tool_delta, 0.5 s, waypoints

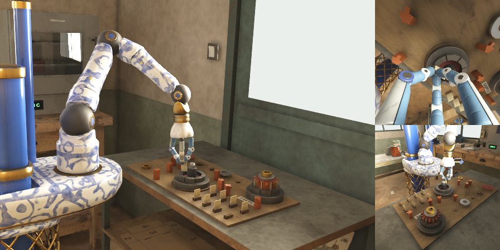R 4 486 1503, 7 100 -5, 85 -9 -51, 3, tips 0 -15 147, 6 2 146, -6 1 146. Base. Camera 583, 1 23 97, 100 -5 0

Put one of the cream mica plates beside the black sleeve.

R499501502501500500505t500500500i483499490m516498491 B500500500
